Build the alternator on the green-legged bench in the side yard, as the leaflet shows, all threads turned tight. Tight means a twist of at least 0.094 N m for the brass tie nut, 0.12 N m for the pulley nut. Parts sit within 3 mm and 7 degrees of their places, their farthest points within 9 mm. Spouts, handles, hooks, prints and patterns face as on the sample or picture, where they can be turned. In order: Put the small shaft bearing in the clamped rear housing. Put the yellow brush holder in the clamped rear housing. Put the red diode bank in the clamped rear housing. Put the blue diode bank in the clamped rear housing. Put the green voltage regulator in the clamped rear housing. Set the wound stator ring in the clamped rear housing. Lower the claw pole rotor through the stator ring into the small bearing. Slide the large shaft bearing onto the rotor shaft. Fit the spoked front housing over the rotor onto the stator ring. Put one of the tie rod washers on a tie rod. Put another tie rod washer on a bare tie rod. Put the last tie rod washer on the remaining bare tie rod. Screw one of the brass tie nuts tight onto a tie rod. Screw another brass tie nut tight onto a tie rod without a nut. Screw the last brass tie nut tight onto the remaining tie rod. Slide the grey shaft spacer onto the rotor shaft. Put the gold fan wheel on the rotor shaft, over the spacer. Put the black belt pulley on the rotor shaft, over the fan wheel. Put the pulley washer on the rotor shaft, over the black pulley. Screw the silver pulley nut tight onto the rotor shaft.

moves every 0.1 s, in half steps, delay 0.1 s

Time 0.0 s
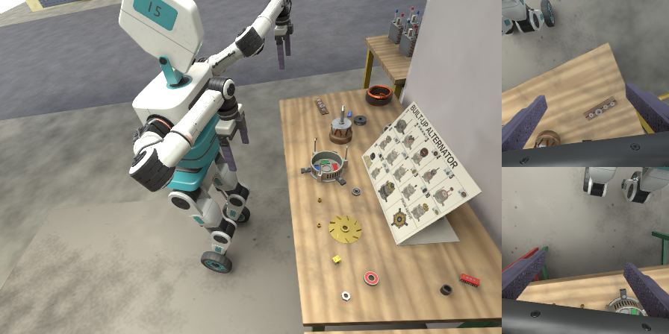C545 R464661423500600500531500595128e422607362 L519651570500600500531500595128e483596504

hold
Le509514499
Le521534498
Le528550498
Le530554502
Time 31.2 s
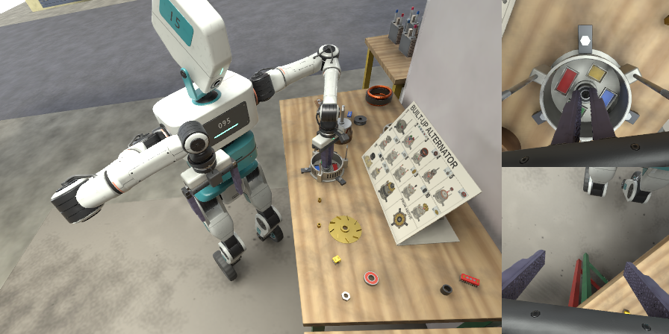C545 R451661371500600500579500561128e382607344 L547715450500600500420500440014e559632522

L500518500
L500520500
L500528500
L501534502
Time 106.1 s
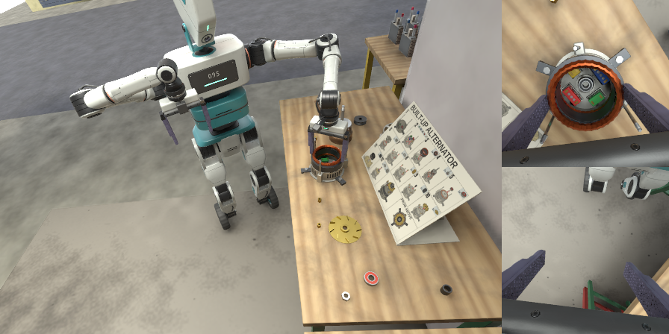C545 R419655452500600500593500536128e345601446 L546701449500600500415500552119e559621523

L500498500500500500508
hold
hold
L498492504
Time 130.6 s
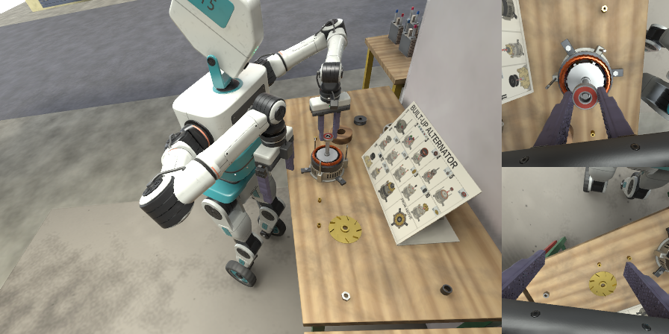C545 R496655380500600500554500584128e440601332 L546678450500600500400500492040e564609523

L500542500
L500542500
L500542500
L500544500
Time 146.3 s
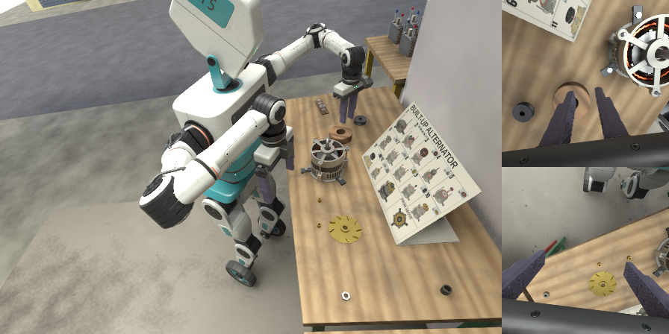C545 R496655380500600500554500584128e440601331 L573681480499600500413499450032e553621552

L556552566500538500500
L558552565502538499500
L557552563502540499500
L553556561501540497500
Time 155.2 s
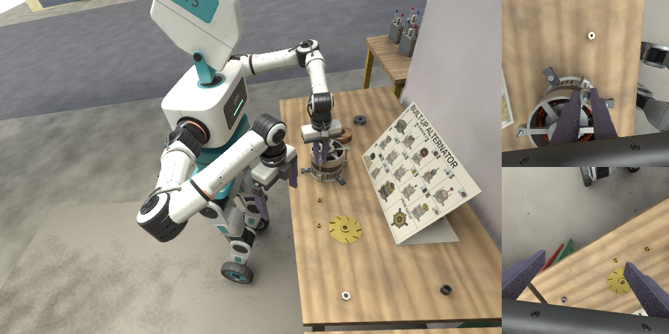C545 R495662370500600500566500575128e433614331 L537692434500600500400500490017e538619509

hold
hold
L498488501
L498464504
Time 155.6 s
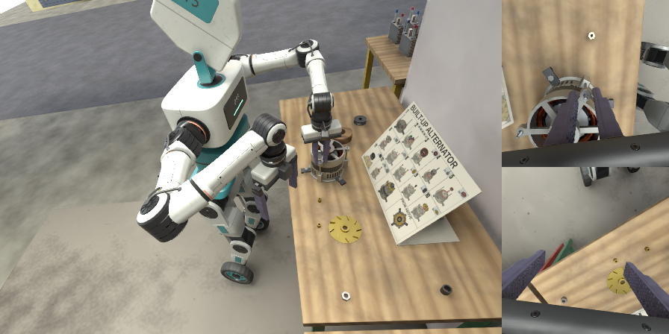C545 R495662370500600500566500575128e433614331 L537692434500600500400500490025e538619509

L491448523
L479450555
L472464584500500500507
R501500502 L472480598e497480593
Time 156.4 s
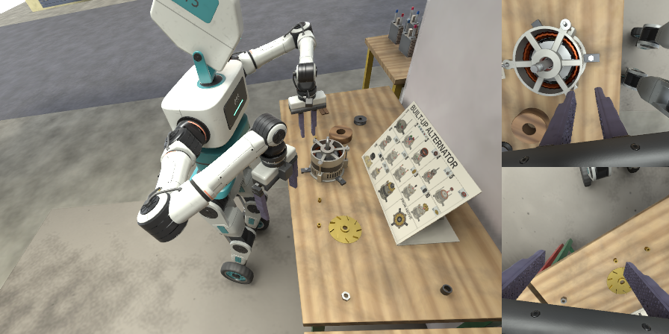C545 R495662370500600500566500575128e433614331 L529680465501600499400501490032e536612538

L512510612
L519514610
L525516609
L529516608e436520588
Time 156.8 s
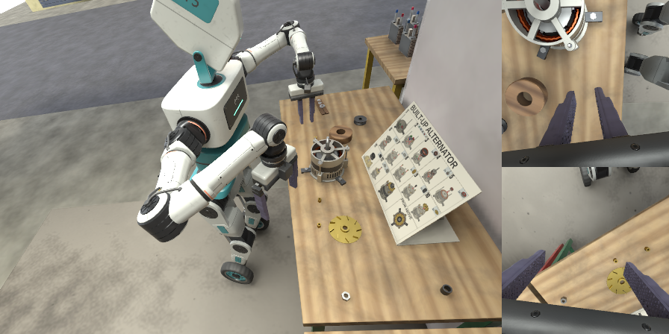C545 R495662370500600500566500575128e433614331 L532683490500600499400500491032e527616563

L534518605
L539518601
L542522602
L543522601
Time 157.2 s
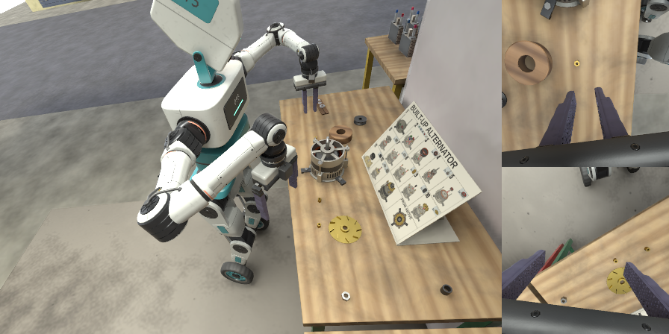C545 R495662370500600500566500575128e433614331 L540687513500600499400500491032e512622581

L543524601
L542526599
L542528599
L542530599
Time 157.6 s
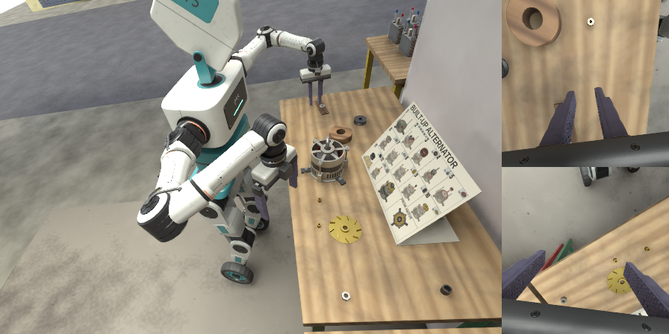C545 R495662370500600500566500575128e433614331 L548691533500600499400500490032e499627590

L538534597
L536538596
L533544596
L528552592
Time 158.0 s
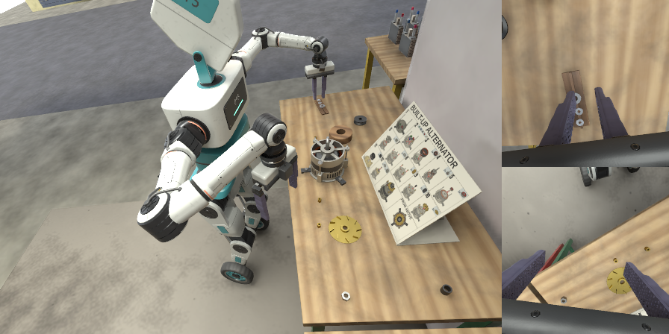C545 R495662370500600500566500575128e433614331 L558700557500600499400499490032e493629593

L520554573
L511552545
L504538521
L502516506502500499500
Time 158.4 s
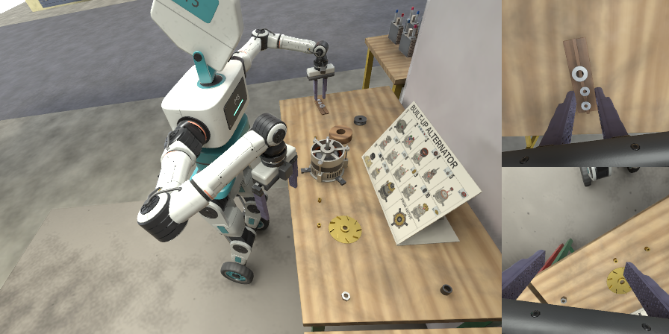C545 R495662370500600500566500575128e433614331 L561712571500600499400499490032e491630594

hold
hold
hold
L502514499
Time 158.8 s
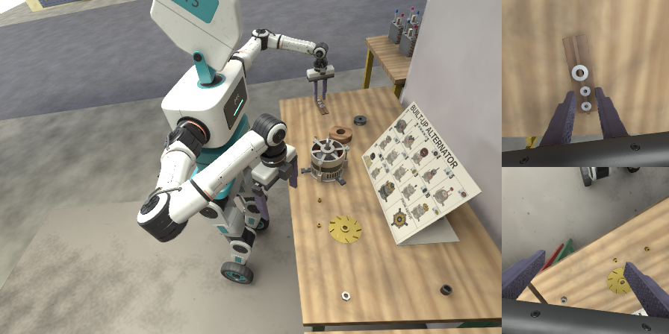C545 R495662370500600500566500575128e433614331 L561713571500600500400500490032e491630594

L501528497
L499526498
L500516500
L500508500
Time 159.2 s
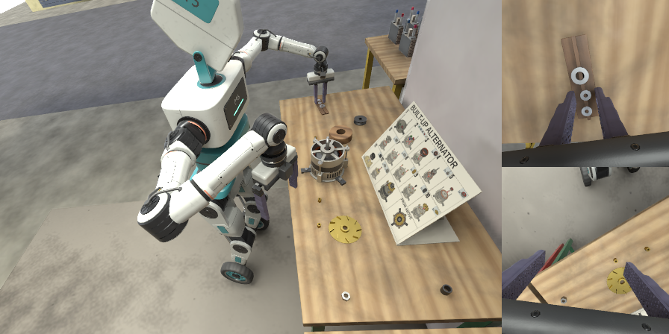C545 R495662370500600500566500575128e433614331 L562717571500600500400500490032e492630593

hold
hold
L500500500500500500468
hold
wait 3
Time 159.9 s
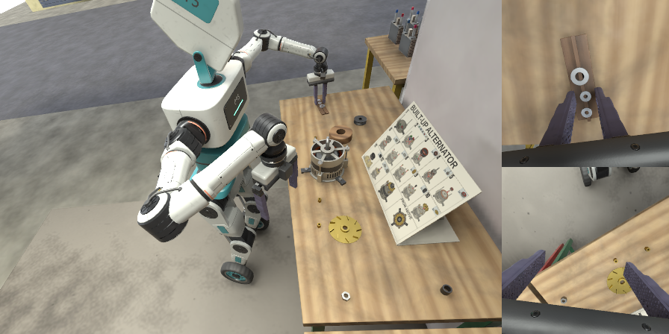C545 R495662370500600500566500575128e433614331 L562718571500600500400500490024e493630593

hold
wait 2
L500476493
L500454478
L502450448
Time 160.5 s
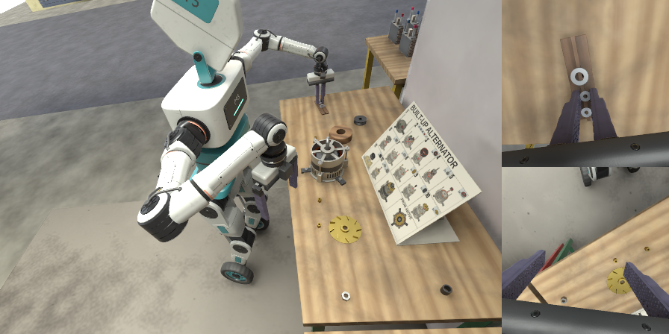C545 R495662370500600500566500575128e433614331 L562716570500600500400500490016e492630593

L503456418
L504462401
L503466397
L503468397
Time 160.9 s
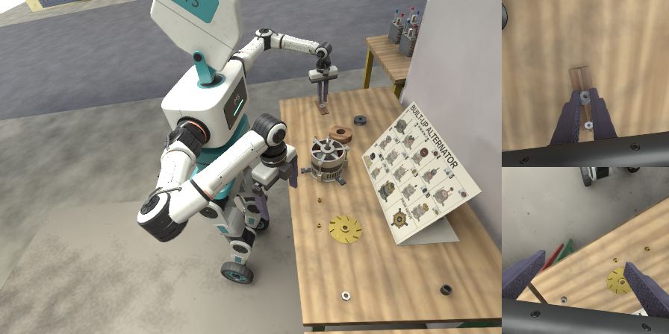C545 R495662370500600500566500575128e433614331 L562707557500600500400500490016e497629591

L503470397
Re500500500 L505470396e555488461
L505472396e560486453
L503474397e558490449
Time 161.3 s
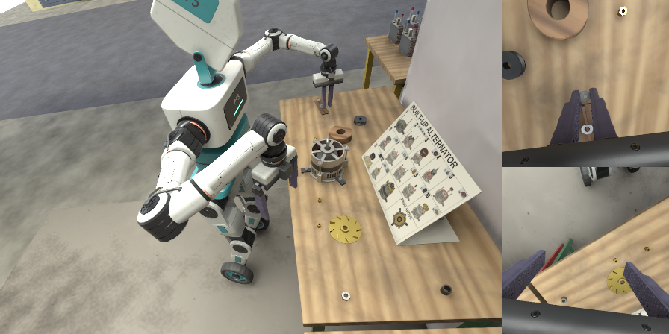C545 R495662370500600500566500575128e433614331 L563699531500600500400500490016e509628584

L502474395e558488442
L504474394
L505476396
L505478396
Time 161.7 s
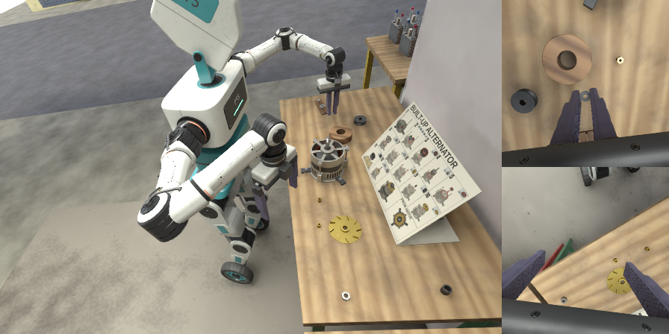C545 R495662370500600500566500575128e433614331 L564693508500600501400500490016e522625571

L505478396
L504478394
L504480394499500498500
L504484394e530484408
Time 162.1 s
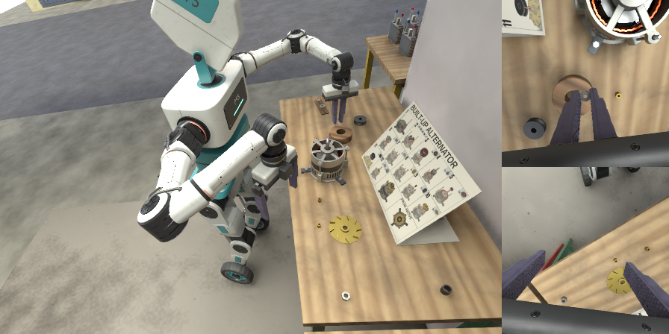C545 R495662370500600500566500575128e433614331 L565688485500600501400500490016e533623552

L504484394
L504488394
L504494398
L504506423
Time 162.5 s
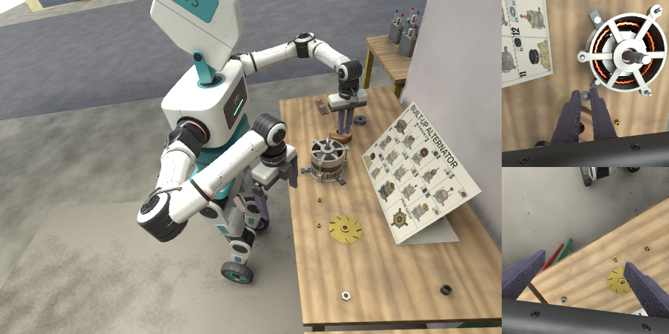C545 R495662370500600500566500575128e433613331 L565685461500600501400500490016e539621531

L502514453
L501512480
L501506494
hold
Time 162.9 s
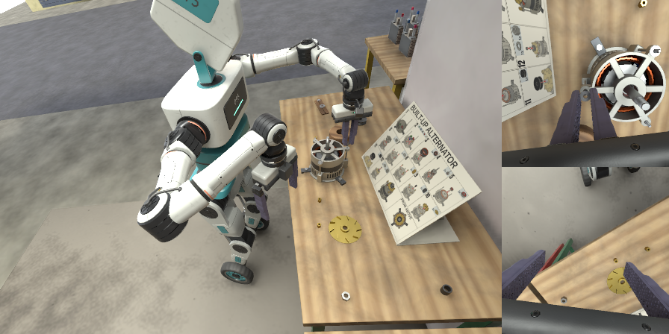C545 R495662370500600500566500575128e433614331 L566686449500600500400500490016e539621519

hold
L499504503
L499508503
L499514503
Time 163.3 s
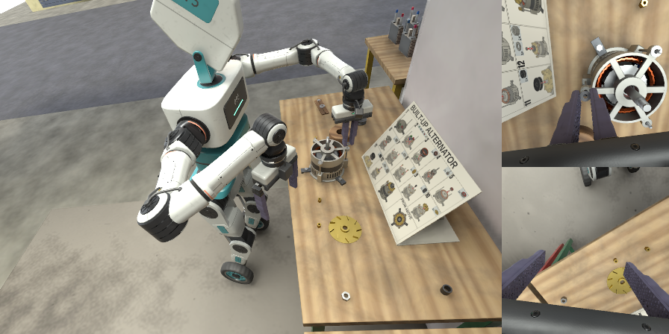C545 R495662370500600500566500575128e433614331 L566687449500600500400500490016e539622519

L498516501
L500520500
L500522500
L500514500
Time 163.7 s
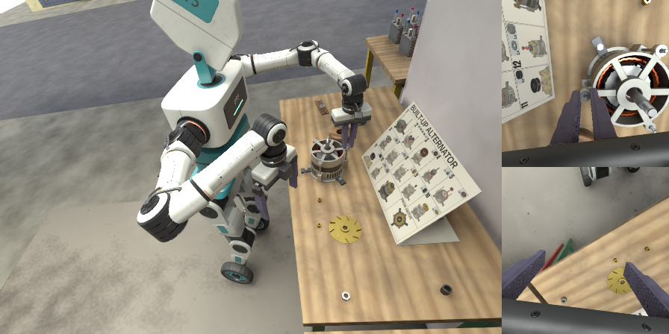C545 R495662370500600500566500575128e433614331 L566691450500600500400500490016e539623520

L500504500
hold
hold
L500502500500500500510
L500502500500500500508
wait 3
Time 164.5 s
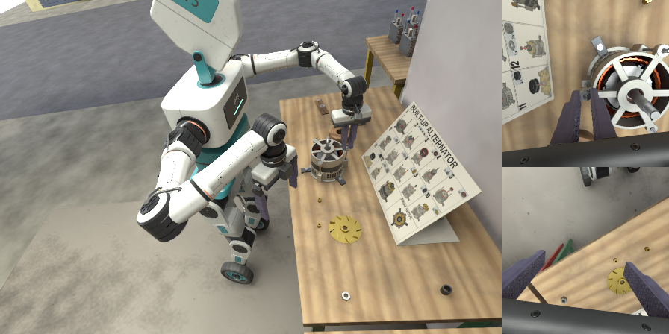C545 R495662370500600500566500575128e433614331 L566692450500600500400500490016e539624520

hold
L501490502
L501468504
L499460527
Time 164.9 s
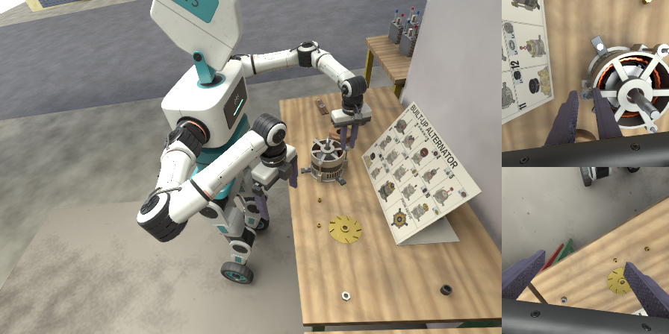C545 R495662370500600500566500575128e433614331 L566692450500600500400500490024e539624520

L496474565
L497492593500500500508
L498504605
L496510606
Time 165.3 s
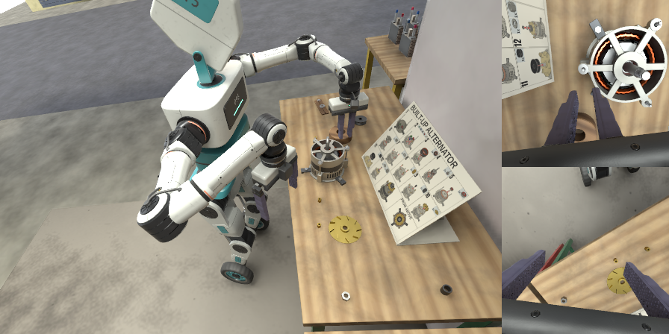C545 R495662370500600500566500575128e433614331 L565686459501600500400501490024e538621533

L495514604
L496514602
L497514603e462502583
L497516603
